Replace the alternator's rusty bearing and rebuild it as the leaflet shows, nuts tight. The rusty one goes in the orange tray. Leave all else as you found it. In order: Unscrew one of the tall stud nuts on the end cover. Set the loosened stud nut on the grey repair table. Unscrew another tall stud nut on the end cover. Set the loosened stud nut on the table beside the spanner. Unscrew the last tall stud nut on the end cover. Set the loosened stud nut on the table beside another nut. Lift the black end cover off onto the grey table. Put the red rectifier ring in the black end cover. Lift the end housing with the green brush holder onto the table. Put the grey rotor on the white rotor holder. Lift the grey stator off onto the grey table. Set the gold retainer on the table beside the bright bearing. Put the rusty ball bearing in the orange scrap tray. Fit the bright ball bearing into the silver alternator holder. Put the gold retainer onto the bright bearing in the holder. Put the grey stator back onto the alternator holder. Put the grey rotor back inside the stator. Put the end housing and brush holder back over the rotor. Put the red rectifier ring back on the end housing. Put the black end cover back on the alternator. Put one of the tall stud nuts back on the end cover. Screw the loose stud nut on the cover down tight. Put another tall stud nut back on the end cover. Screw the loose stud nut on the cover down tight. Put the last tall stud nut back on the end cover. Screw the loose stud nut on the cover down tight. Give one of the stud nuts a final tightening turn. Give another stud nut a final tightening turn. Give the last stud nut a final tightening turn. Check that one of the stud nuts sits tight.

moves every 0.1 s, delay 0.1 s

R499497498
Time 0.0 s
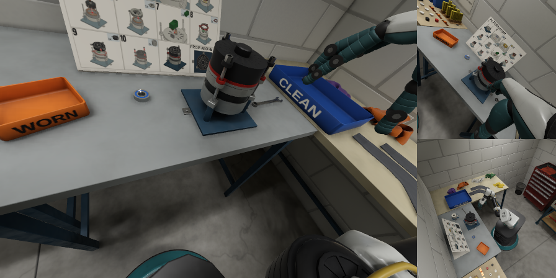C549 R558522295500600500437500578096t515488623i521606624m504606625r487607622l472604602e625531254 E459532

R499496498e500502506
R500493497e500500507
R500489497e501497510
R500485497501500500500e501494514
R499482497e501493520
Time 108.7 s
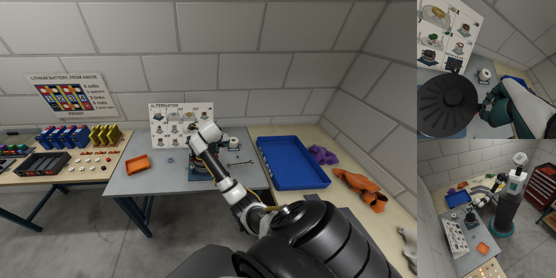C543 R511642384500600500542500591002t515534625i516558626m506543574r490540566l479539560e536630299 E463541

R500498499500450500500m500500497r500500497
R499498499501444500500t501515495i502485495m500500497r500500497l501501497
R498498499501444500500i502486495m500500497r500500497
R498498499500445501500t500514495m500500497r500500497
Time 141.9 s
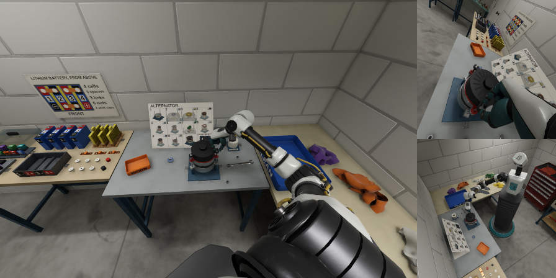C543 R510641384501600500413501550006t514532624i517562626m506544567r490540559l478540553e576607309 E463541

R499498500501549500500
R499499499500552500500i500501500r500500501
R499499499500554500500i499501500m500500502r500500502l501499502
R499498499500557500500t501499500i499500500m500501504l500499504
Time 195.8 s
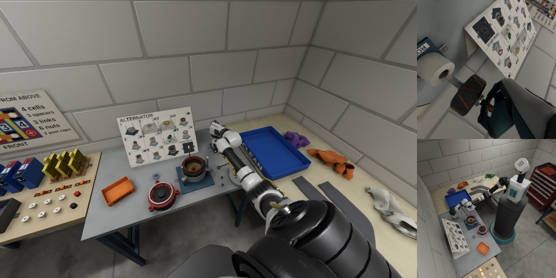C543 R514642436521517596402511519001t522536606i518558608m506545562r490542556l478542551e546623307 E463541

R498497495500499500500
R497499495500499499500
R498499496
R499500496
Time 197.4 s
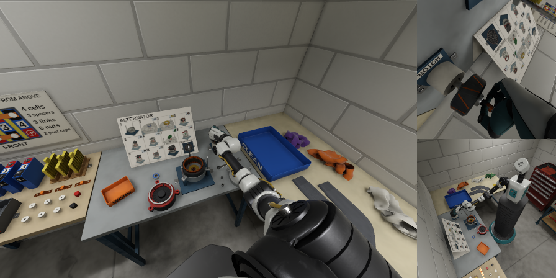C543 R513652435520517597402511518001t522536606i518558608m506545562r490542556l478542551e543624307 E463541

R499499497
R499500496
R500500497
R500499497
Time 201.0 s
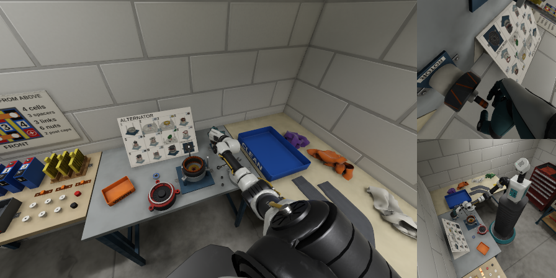C543 R513650436520516597402511518013t518527606i517567608m506543574r490540564l479538559e543623308 E463541

R500483498r500500502l500501501
R499490498
hold
hold
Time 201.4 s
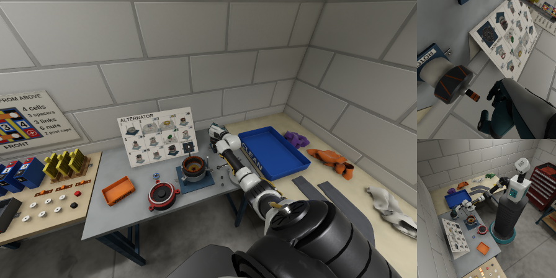C543 R513646436520516597402511518012t517528606i517567608m506543574r490540566l479539560e544623308 E463541

hold
hold
hold
R500497497
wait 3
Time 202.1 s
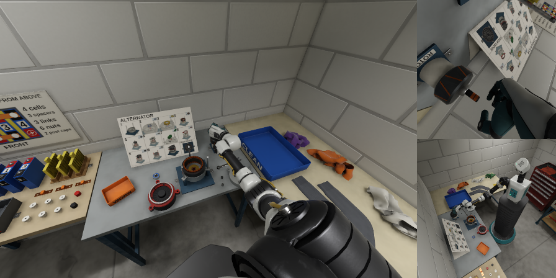C543 R513646436520516597402511518012t517527606i517567608m506543574r490540566l479539560e544623308 E463541

R500498498t500499502i500502503m500500502
Rt501492510i499510512m499502514r500500504l500499502
Rt500478517i500525517m498513534r499503529l501498516
Rt499467514i502533512m498542546r496531552l499512540
Rt500469506i505526504m499553535r497558548l494545545
Rt498482500m500548515r499557525l492565524
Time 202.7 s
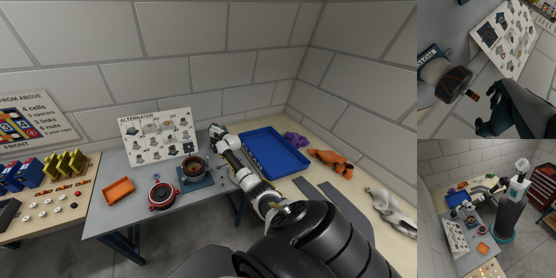C543 R513646436520516597402511518068t517500624i518598625m504568618r488554610l479542591e544623308 E463541

Rt498492499i502504499m500526502r501533505l495548504
Rm500512500r501517498l499525493
Rl500508496
Rt500502501i500499501m500499500r500503499l500502499
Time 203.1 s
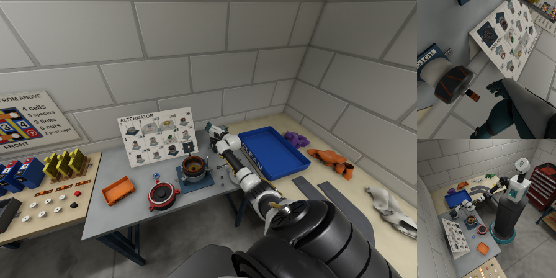C543 R513646436520516597402511518096t515488623i521606624m504606626r488604622l472601604e544623308 E463541

R501497494499502501500t500517501i500488501m500488499r500489500l500493503
R503495488496504503500t500516501i500487501m500488500
R505495481493507505500i500487500m500488500r500489500l500494503
R506492477492510507500t500505500i500488500m500488500r500489500l500491503
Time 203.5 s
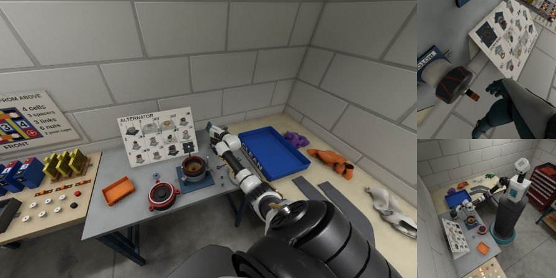C543 R514646433523520595403510521078t515501624i521593625m504595625r488595622l472596606e547625305 E463541

R507493476491512509500t500502498i500488500m500488500r500489500l500487503
R507492477490513511500t500501498i500489500m500488500r500489500
R506493480490513511500t500509500i500495500m500495500r500496500l500493500
R506493481491513511500t500511500i500497500m500495500r500495500l500496500
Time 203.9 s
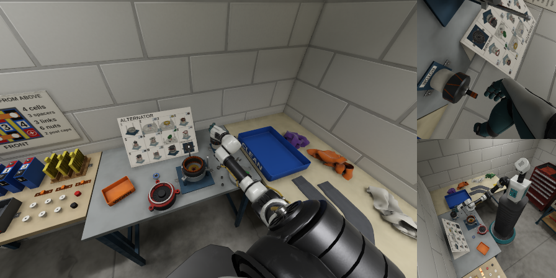C543 R518645424534536587407501536059t515506624i521579625m504581625r488582622l472583609e552627300 E463541

R506494482492513512500t500507500i500496500m500498500
R506494483492513512500t502523496i500486498m500492498
R505494484493512513500t500507499i500496499m500498499
R505494484494512513500t500498500i500504500m500501500
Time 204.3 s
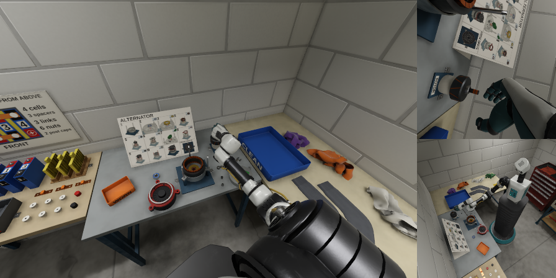C543 R521643417541552575415492553033t516524623i521570624m504575624r488579622l472580609e555628298 E463541

R505495484495513513500
R505495484495513513500
R505495485496512513500
R506494485496512514500
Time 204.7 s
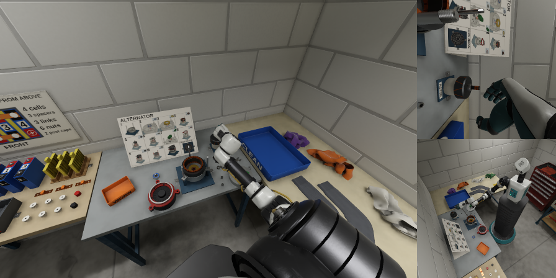C543 R523642410542565563429482567045t515517624i521577625m504577625r488579622l472580609e558628296 E463541

R506495485497513514500
R506495484498513514500
R505496484499513514500
R506495484500512514500
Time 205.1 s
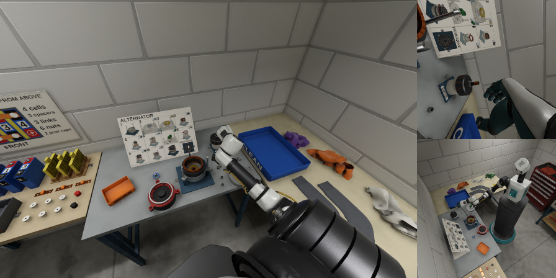C543 R526641404538576553446472580045t515517624i521577625m504577625r488579622l472580609e562627293 E463541

R506496484501512514500
R506495484501513514500
R506496483502513514500
R506496483503512514500
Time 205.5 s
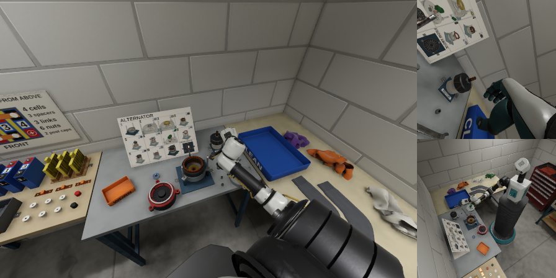C543 R528640398531582548468462587045t515517624i521577625m504577625r488579622l472580609e568626290 E463541

R507496482504512514500
R507495481505513514500
R507496480505513514500
R507496479506513513500
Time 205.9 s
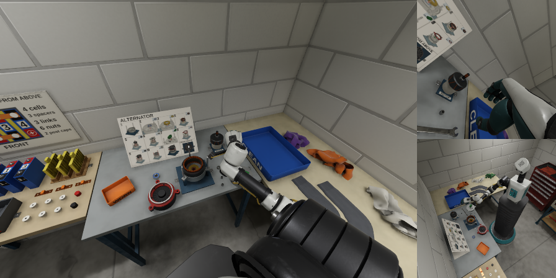C543 R531639390522585548492453588045t515517624i521577625m504577625r488579622l472580609e574625285 E463541

R508496478507512512500
R508496476507512511500
R508496478506510509500
R506497481505508507500
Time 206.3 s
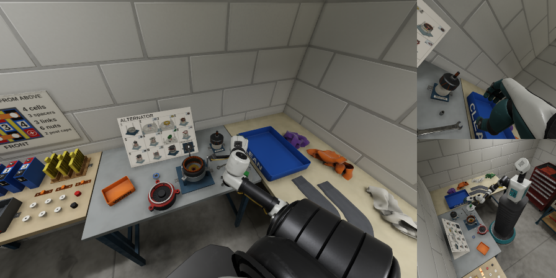C543 R534638382517583553515445582045t515517624i521577625m504577625r488579622l472580609e578624278 E463541

R503498488503505504500
R501499494
R499499499
hold
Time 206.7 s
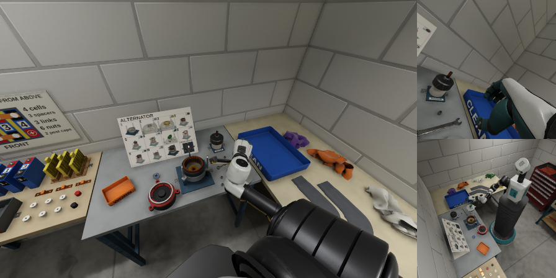C543 R536638377515582555523443579045t515517624i521577625m504577625r488579622l472580609e579624275 E463541

hold
hold
hold
R498499501
hold
